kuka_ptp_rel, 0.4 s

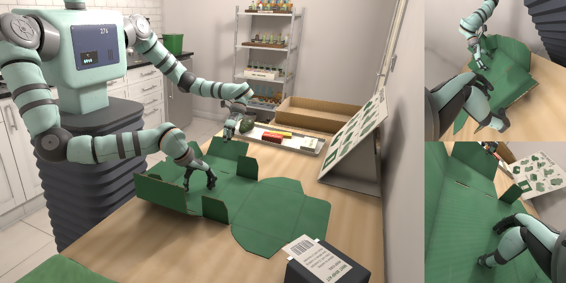R joints 32 17 -40 82 54 -70 14, 469 -35 17, -2 -4 -100, 67 74 -5, 60, tips 13 3 104, 18 75 105, 3 76 105. L joints 25 35 -15 79 108 -96 -43, 450 234 61, 1 -10 -100, -11 99 -10, 29, tips 14 -11 90, 13 -67 92, 5 -36 63. Torso joints 380. Base. Camera 855 -723 528, -40 82 -41, 89 45 2

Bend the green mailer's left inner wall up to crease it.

R: PTP_REL {A1 0.17, A2 -0.28, A3 -0.10, A4 -0.38, A5 -0.19, A6 0.02, A7 0.06}
R: GRIP(63.1)
R: SET_middle({middle_x 1.2, middle_y -0.7, middle_z 0.1})
L: PTP_REL {A1 1.24, A2 -3.02, A3 -1.46, A4 3.52, A5 -3.42, A6 0.45, A7 5.63}
L: GRIP(23.4)
SET_base({forward -0.1, left -0.2, turn_left -0.04})
